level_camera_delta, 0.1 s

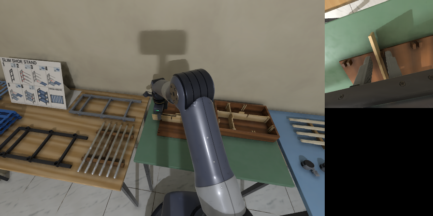R -14 663 545, 1 100 -1, 16 0 99, 29. Base. Camera 718, 0 74 67, 100 0 0

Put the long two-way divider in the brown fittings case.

R500515500500500500500 B500500500
